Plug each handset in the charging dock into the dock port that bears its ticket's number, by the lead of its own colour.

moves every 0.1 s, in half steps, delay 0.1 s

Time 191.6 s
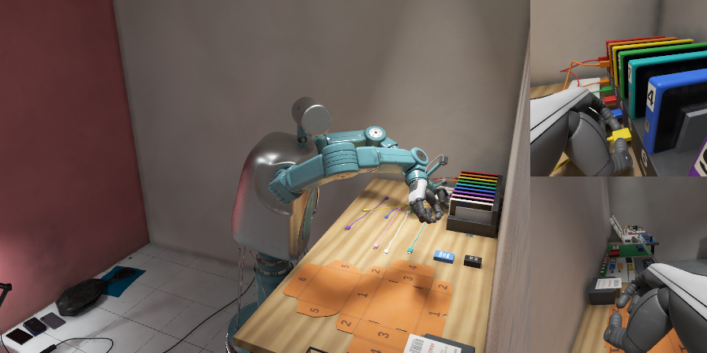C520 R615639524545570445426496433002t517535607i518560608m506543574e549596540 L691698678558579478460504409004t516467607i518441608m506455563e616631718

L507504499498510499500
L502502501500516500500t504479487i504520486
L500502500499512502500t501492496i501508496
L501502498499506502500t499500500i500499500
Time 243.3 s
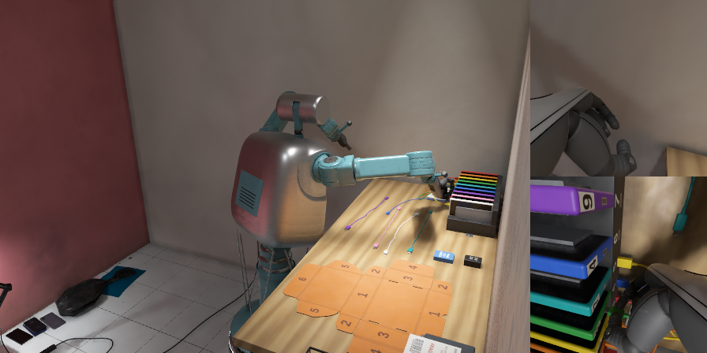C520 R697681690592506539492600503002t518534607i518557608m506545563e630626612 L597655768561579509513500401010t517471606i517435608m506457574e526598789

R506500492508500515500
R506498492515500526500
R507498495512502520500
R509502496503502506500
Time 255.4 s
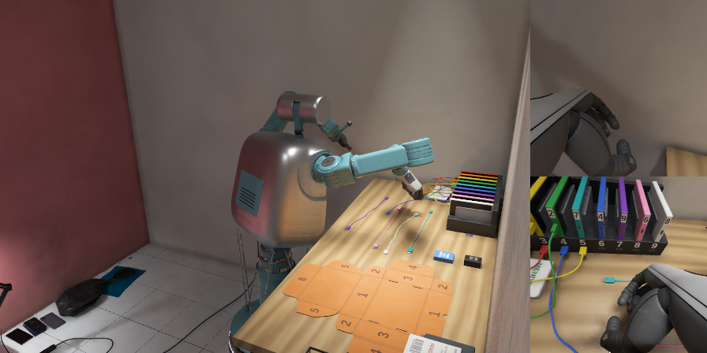C520 R647684681514586549562531428010t518529606i518565608m506543575e626612608 L597655767561579509513500401010t517471606i517435608m506457574e526598789

R463508494468454474500e508508520
R463510494475460475500
R463514494479466480500
R462524496487478486500
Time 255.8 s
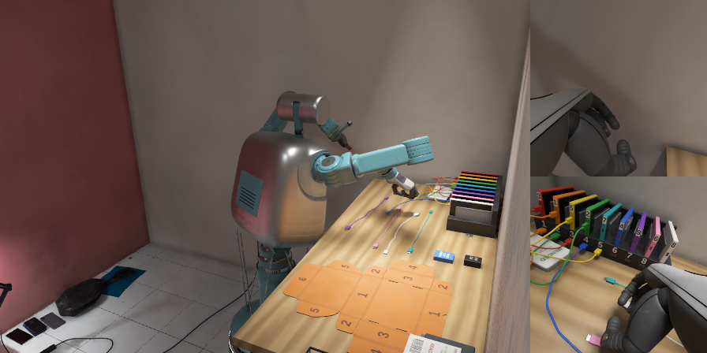C520 R640686679516592536583507445010t518529606i518565608m506543575e627613611 L597655767561579509513500401010t517471606i517435608m506457574e526598789

R464532495492490494500
R477524497
R492508498500498500500
hold
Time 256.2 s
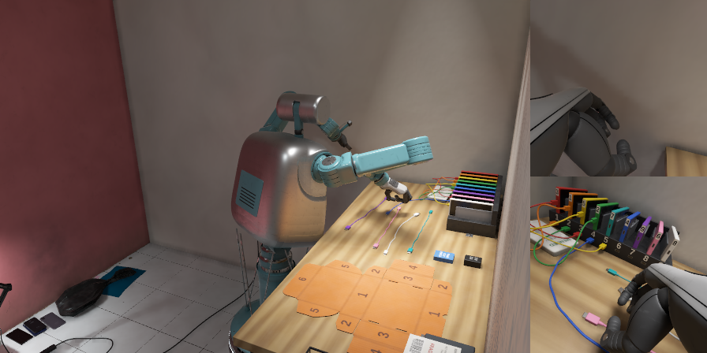C520 R634691678518593532587500451010t518529606i518565608m506543575e629615616 L597655767561579509513500401010t517471606i517435608m506457574e526598789

hold
R509522516500498500500
R517542532500496500500e513542527
R515548531500496500500e513548527
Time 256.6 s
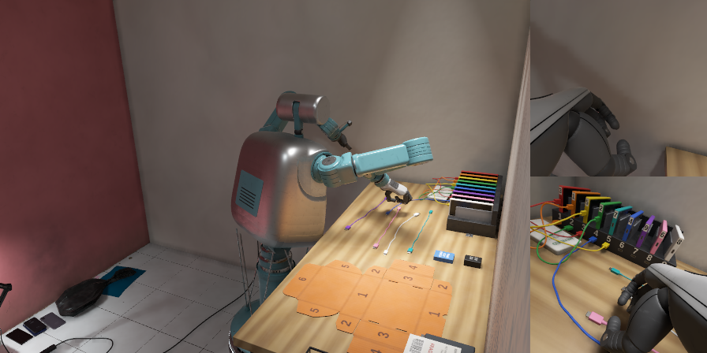C520 R636694680518593533588500453010t518529606i518565608m506543575e629616617 L597655767561579509513500401010t517471606i517435608m506457574e526598789

R511542522
R506528514
R503518506500498500500
hold
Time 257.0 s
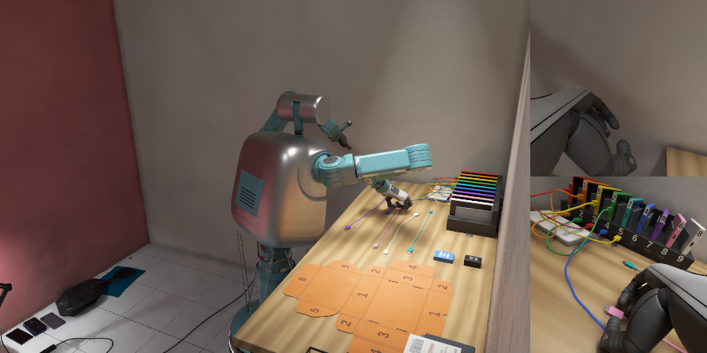C520 R638701684517593533589500454010t518529606i518565608m506543575e631623622 L597655767561579509513500401010t517471606i517435608m506457574e526598789

hold
R498500499
Rt500505500i500495500
hold
Ri500495500
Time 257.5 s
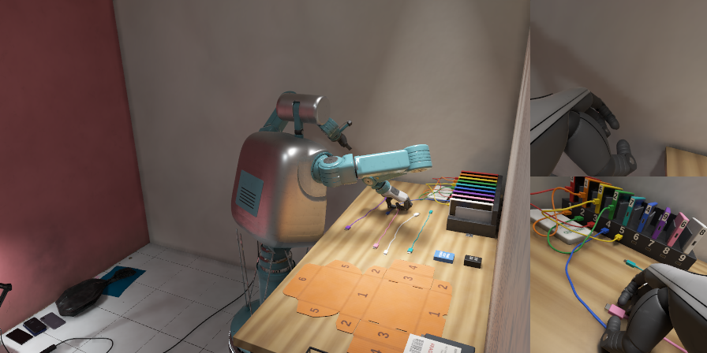C520 R638702684517593533589500455009t518529606i518565608m506543575e632624622 L597655767561579509513500401010t517471606i517435608m506457574e526598789

Ri501495500
Rt500501500i501495500
Rt500501500i501495500
Rt500498499i500499499
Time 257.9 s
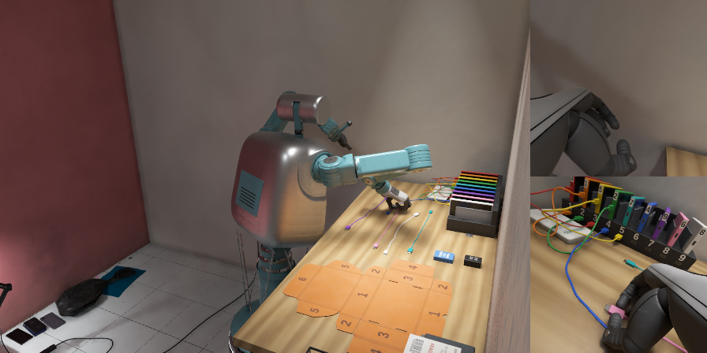C520 R638702684517593533589500455002t518534606i519559608m506543575e632624622 L597655767561579509513500401010t517471606i517435608m506457574e526598789

Rt500501499i500498498m500500498
Rt500502498m500500497
Rt500504499i500497499
Rm500500497
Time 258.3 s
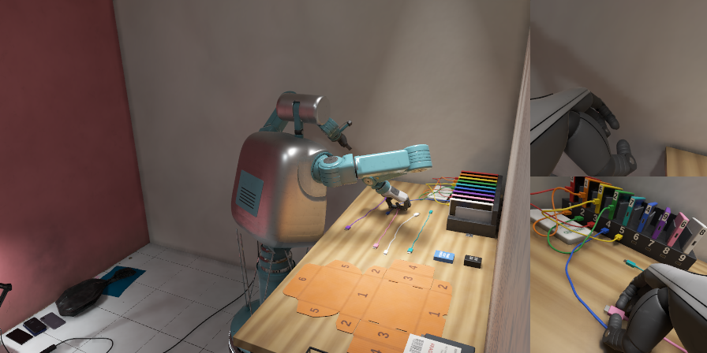C520 R638702684517593533589500455001t518534606i519557608m506543572e632624622 L597655767561579509513500401010t517471606i517435608m506457574e526598789

Rm500500497
Ri501496498m500500497
Rm500500497
hold
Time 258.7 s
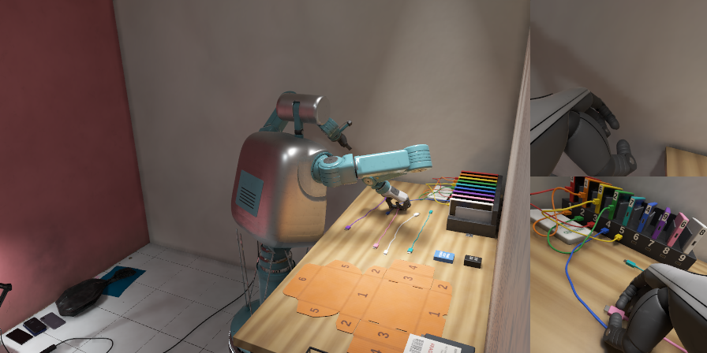C520 R638702684517593533589500455001t518534606i518557608m506543569e632624622 L597655767561579509513500401010t517471606i517435608m506457574e526598789

R501494503t501503499m500500497
R501480507
R502470522
R503466542500496500500m500501498
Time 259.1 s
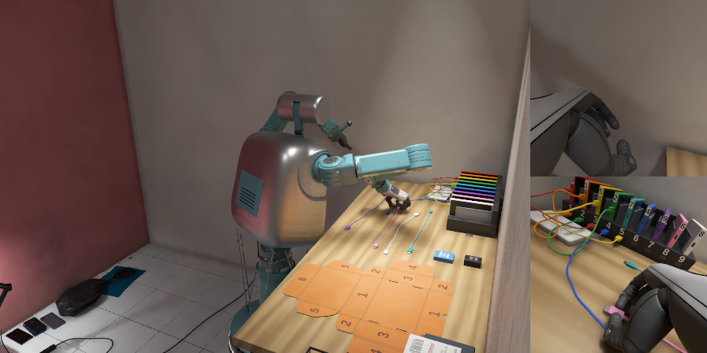C520 R638700685517593533589500454001t518534606i519557608m506543566e631623622 L597655767561579509513500401010t517471606i517435608m506457574e526598789

R504470561500488500500
R504478577500480500500
R507486585500474500500
R505494589500470500500
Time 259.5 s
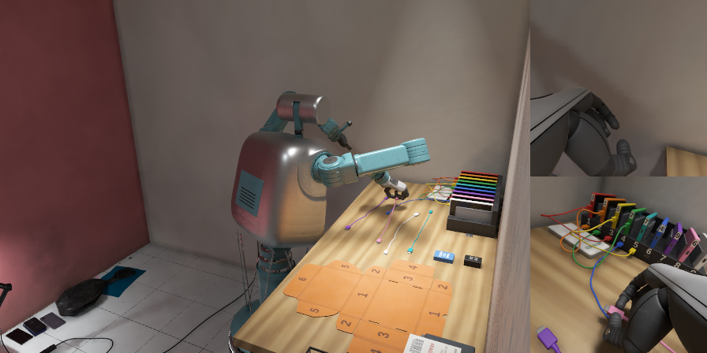C520 R638694699513593535593500464002t518534606i519557608m506544564e631619632 L597655767561579509513500401010t517471606i517435608m506457574e526598789

R505498589502466501500e494496545
R505500584503464499500
R507500581503460499500
R506504574500458500500
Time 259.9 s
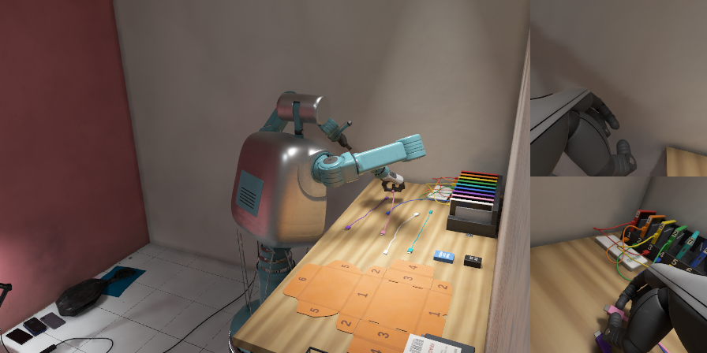C520 R639693716506593537599500485002t518534606i519557608m506544564e630619639 L597655767561579509513500401010t517471606i517435608m506457574e526598789

R506506569500456500500
R505508564503452499500
R505512555503450499500
R505514546500452500500
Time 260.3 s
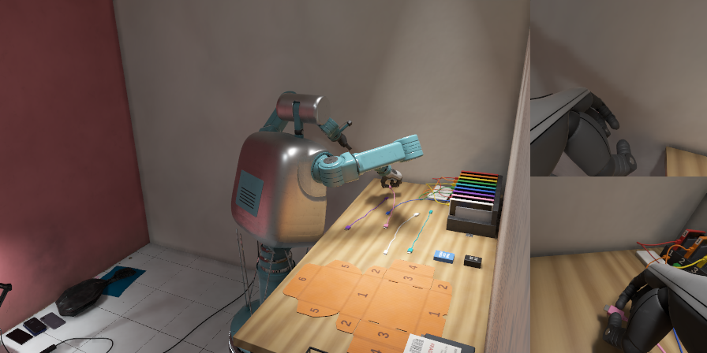C520 R639695731494593537599500517002t518534606i519557608m506544564e630621643 L597655767561579509513500401010t517471606i517435608m506457574e526598789

R504518539500460500500
R503522533502470501500
R503524524502482501500
R501522514e497508514
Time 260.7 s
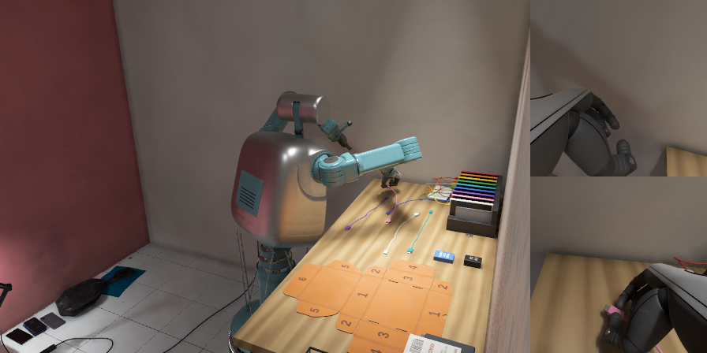C520 R640698740483593533589500545002t518534606i519557608m506544564e629624646 L597655767561579509513500401010t517471606i517435608m506457574e526598789

R499518506500498500500t500502499i500498499e498506508
Rt499500500i500499500
Rt500499500i500501500
Rt500498500i500502500
